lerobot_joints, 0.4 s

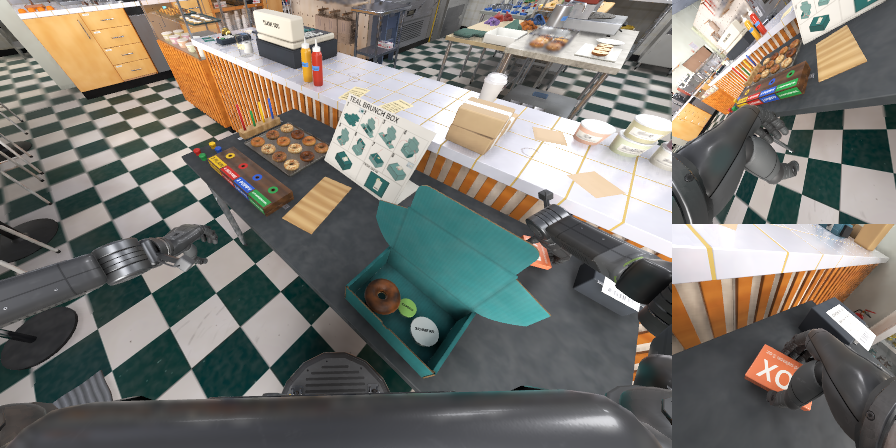R joints 49 62 -71 59 39 -66 125, 449 -669 32, 26 -8 -96, -28 -96 0, 60, tips 15 8 125, 21 84 125, 4 83 125, -12 82 121, -27 88 109. L joints 43 83 -74 116 28 -29 58, 420 358 106, 17 -3 -99, -97 17 -17, 45, tips 15 -17 124, 21 -77 125, 4 -77 125, -13 -77 122, -27 -80 110. Torso joints 370. Base. Head -1 51. Camera 69 -3 656, 62 -1 -78, -2 -100 0
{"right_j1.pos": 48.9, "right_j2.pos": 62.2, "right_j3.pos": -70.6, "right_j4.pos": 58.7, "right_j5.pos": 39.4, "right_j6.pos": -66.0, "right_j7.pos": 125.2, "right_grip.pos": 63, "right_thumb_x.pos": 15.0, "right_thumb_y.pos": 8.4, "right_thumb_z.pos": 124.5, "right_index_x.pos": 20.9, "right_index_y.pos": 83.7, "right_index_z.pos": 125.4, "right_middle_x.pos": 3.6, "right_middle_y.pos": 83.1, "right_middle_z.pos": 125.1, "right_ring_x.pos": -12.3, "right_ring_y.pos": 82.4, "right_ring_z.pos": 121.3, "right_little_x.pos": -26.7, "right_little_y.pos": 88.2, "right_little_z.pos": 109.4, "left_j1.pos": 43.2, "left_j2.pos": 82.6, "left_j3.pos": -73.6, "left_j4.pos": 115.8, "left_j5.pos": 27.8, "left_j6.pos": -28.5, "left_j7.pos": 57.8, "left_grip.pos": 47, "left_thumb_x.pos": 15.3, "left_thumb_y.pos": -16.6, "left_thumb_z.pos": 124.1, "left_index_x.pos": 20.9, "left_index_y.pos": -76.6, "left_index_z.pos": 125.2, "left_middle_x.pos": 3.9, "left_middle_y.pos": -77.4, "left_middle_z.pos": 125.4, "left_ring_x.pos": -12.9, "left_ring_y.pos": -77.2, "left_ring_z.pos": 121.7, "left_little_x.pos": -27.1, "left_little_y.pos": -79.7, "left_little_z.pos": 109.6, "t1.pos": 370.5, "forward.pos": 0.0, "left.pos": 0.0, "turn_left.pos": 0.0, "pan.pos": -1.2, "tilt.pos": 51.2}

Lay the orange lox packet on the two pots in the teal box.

{"right_j1.pos": 50.6, "right_j2.pos": 79.4, "right_j3.pos": -67.4, "right_j4.pos": 89.2, "right_j5.pos": 41.8, "right_j6.pos": -67.0, "right_j7.pos": 113.5, "right_grip.pos": 47, "right_thumb_x.pos": 15.9, "right_thumb_y.pos": 19.9, "right_thumb_z.pos": 124.5, "right_index_x.pos": 20.3, "right_index_y.pos": 76.4, "right_index_z.pos": 124.6, "right_middle_x.pos": 3.7, "right_middle_y.pos": 78.9, "right_middle_z.pos": 124.5, "right_ring_x.pos": -12.2, "right_ring_y.pos": 81.1, "right_ring_z.pos": 121.3, "right_little_x.pos": -28.0, "right_little_y.pos": 90.8, "right_little_z.pos": 108.4, "left_j1.pos": 43.2, "left_j2.pos": 82.6, "left_j3.pos": -73.6, "left_j4.pos": 115.8, "left_j5.pos": 27.8, "left_j6.pos": -28.5, "left_j7.pos": 57.8, "left_grip.pos": 47, "left_thumb_x.pos": 15.3, "left_thumb_y.pos": -15.8, "left_thumb_z.pos": 124.1, "left_index_x.pos": 20.9, "left_index_y.pos": -76.4, "left_index_z.pos": 125.2, "left_middle_x.pos": 4.0, "left_middle_y.pos": -77.6, "left_middle_z.pos": 125.2, "left_ring_x.pos": -12.9, "left_ring_y.pos": -76.9, "left_ring_z.pos": 121.7, "left_little_x.pos": -27.2, "left_little_y.pos": -79.9, "left_little_z.pos": 109.5, "t1.pos": 370.6, "forward.pos": 0.0, "left.pos": 0.0, "turn_left.pos": 0.0, "pan.pos": -1.1, "tilt.pos": 51.2}
